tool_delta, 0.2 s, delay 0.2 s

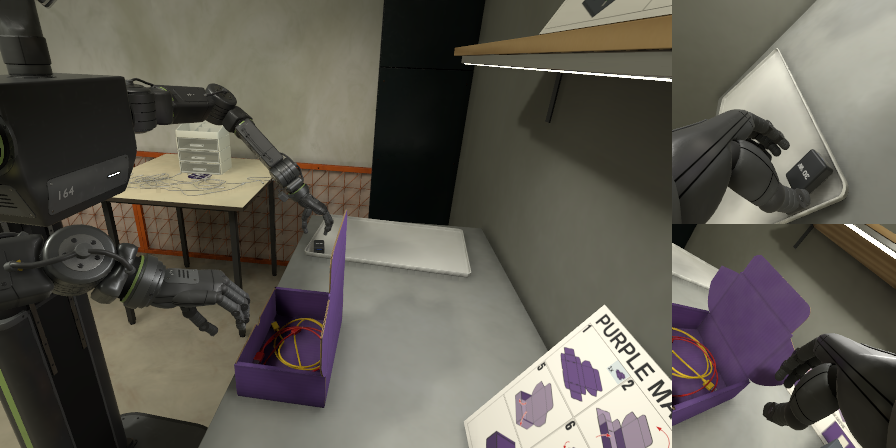R -147 351 442, 32 94 13, 87 -34 35, 26, tips 13 20 105, 18 58 106, 3 58 106, -11 59 102, -23 61 91. L -46 497 1073, -1 100 1, -100 -1 4, 48, tips 12 -9 105, 17 -69 105, 3 -70 105, -10 -70 102, -23 -71 92. Base. Camera 1392, 1 40 92, 100 -3 0

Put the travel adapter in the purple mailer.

R499501501500500500501t500500500i500500500m500500500r500500500l500500500 L505493550501500489490t500494500i500506500m500505500r499505500l500505500 B500500500
